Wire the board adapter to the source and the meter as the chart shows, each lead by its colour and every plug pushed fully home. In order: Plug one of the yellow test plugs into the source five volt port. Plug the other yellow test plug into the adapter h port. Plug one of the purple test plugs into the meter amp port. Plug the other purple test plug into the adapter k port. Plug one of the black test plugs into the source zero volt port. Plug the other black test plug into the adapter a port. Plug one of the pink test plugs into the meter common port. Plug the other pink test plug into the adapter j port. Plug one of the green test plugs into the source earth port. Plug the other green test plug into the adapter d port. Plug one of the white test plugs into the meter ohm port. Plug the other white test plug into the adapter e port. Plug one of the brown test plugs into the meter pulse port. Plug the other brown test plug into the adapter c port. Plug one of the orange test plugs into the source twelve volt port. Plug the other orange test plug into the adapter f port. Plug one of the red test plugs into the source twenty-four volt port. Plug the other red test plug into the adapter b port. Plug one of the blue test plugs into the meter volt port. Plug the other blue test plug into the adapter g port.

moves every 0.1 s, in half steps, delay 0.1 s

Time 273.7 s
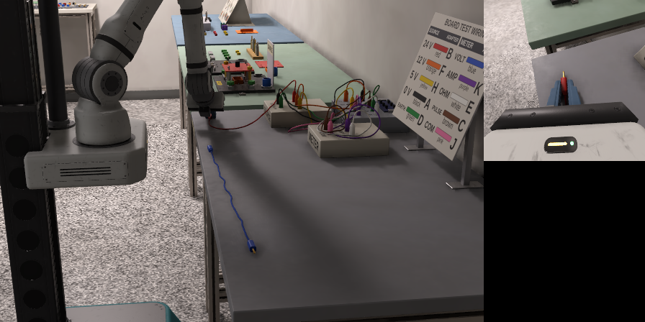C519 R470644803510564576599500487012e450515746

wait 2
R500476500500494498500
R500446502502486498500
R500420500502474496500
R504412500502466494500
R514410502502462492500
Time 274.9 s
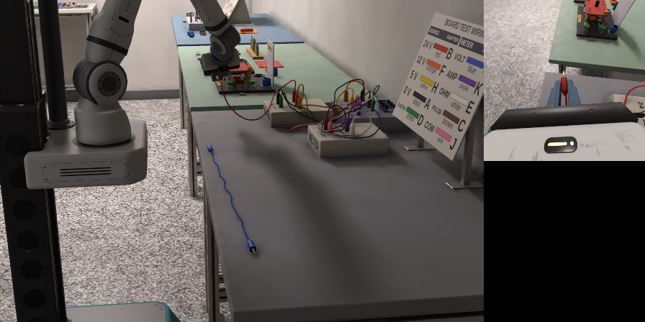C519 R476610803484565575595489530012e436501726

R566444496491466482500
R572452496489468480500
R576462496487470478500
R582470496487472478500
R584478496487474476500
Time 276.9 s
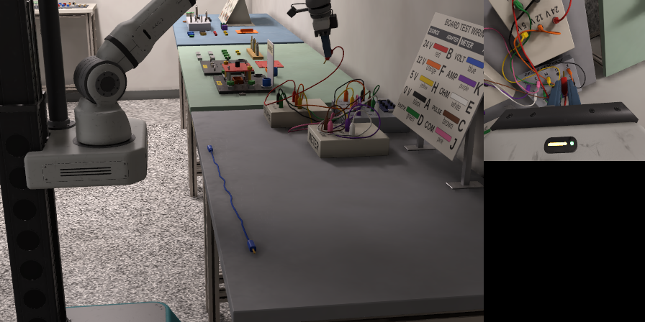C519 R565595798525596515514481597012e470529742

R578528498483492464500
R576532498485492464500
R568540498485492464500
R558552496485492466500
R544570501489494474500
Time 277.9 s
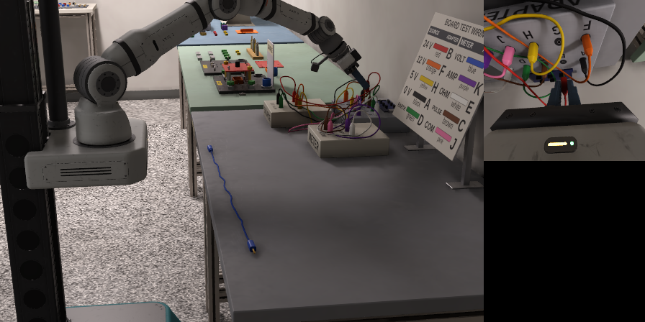C519 R594621797564577502498499600012e480548750

R498500500
hold
R500500498
R508498498
R514498494
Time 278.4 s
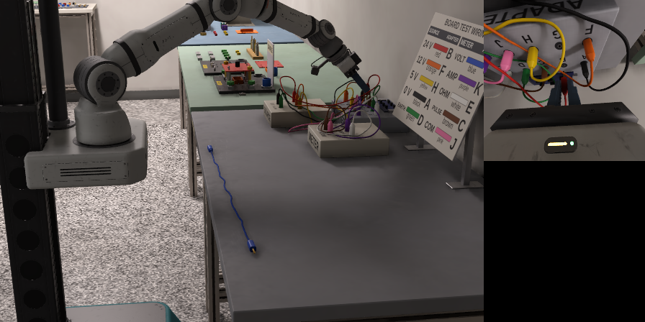C519 R594622797564577502498499600012e480549750

R516502492
R516508492
R510512496
R500514500
R480506509
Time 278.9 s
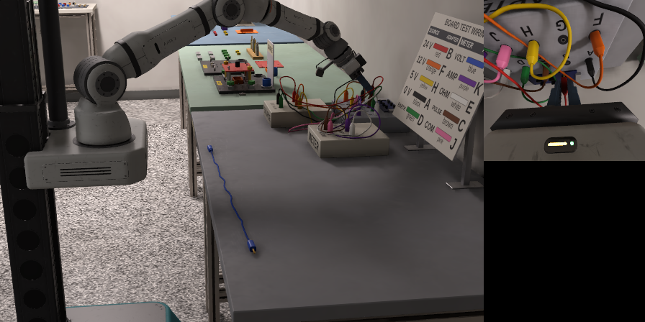C519 R597624795564577502498499600012e483552749

R462500515
R455498519
R458500517
R484498506
R512496494
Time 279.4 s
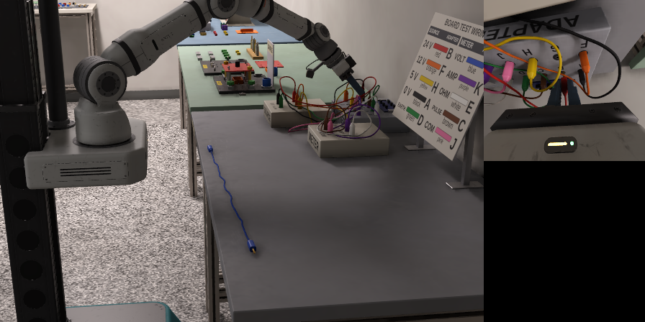C519 R589625799564577502498499600012e478546751

R524500489
R522500491
hold
hold
R500500500
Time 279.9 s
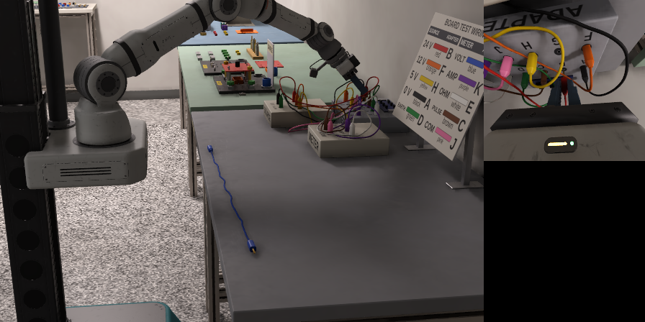C519 R593624797564577502498499600012e480549750

R500500500
hold
R500500500
R502502500
hold
R500504500
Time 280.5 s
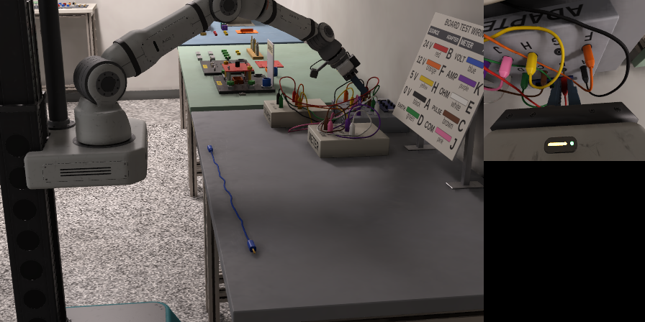C519 R593625797564577502498499600012e480549750

R500504500
R500508500
R500510500
R498510500
hold
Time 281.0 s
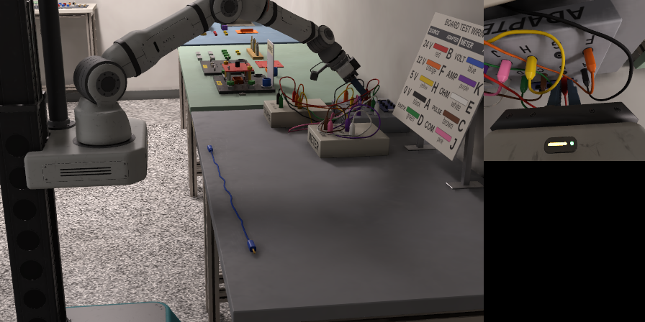C519 R593626797564577502498499600012e481550750

hold
hold
R500512500
R500520500
R500528500
R498528500
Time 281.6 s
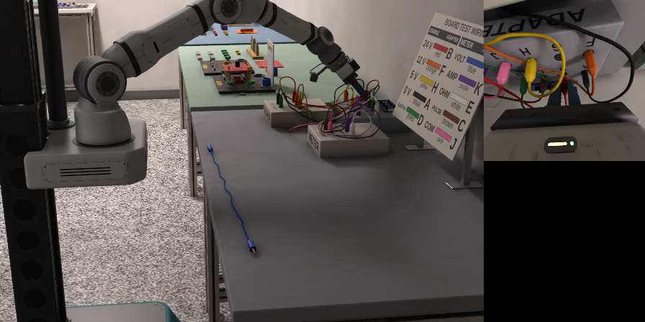C519 R593628797565576502498499600012e481551751

R498528500
R500532500
hold
hold
R498514500
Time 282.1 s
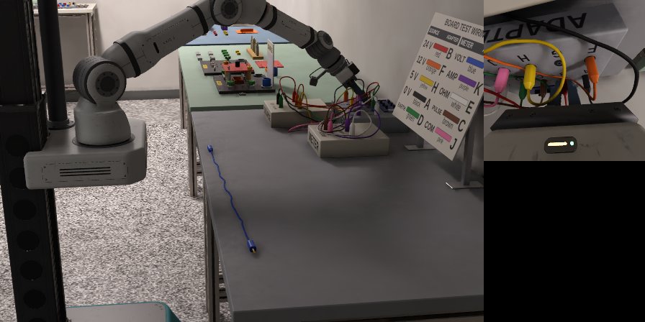C519 R593630797566575502498499600012e481552751

R498506500
R498500500
R498496500
hold
hold
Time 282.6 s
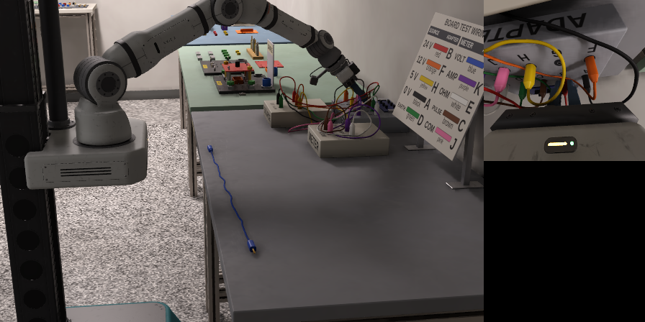C519 R593630797564577502498499600011e481551751

R500498500500500500510
R500500500500500500509
hold
hold
R498502498
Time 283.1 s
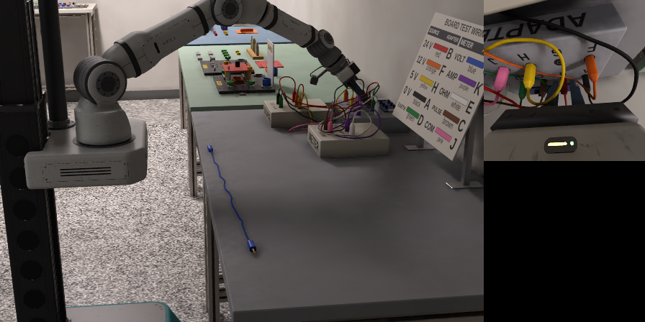C519 R593630797564577502498499600020e481552751

hold
R500500500
hold
hold
hold
